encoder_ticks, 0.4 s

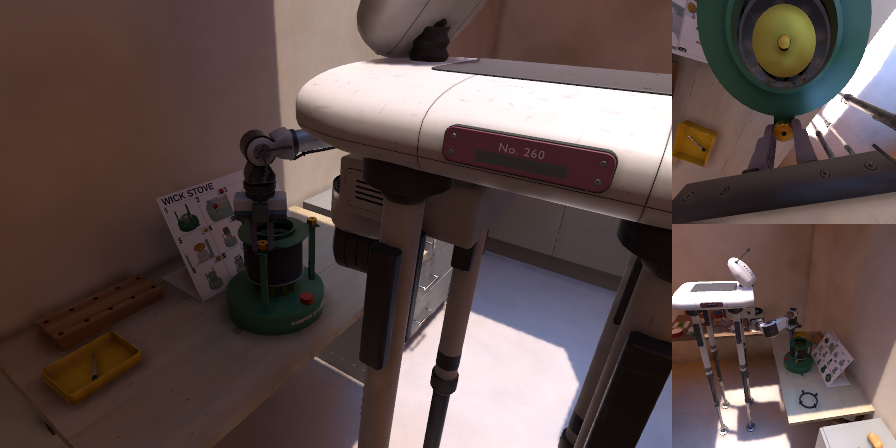R joints 81 108 -78 139 -68 84 105, 540 -42 242, 0 0 -100, -73 -68 0, 23. Torso joints 688. Base. Camera -98 585 725, 52 -74 -44, -81 -58 3
2975,3280,1165,3627,1270,3006,3248,23,688,0,0,2048

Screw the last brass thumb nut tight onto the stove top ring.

2984,3319,1148,3630,1275,2961,3846,38,690,0,0,2048
